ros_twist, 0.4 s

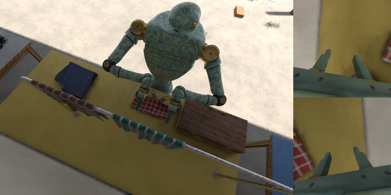R 482 -65 172, 75 1 -66, 66 0 75, 58. L 485 157 168, 75 0 -66, -66 0 -75, 58. Base. Camera 773 52 1073, -39 -9 -92, -37 93 6

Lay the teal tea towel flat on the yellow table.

right_twist: {linear: {x: 0.064, y: 0.016, z: 0.067}, angular: {x: 0.01, y: -0.62, z: 0.00}}
right_gripper: {position: 0.061}
left_twist: {linear: {x: 0.067, y: 0.029, z: 0.065}, angular: {x: -0.01, y: -0.61, z: -0.01}}
left_gripper: {position: 0.061}
cmd_vel: {linear: {x: 0.000, y: 0.000}, angular: {z: 0.000}}
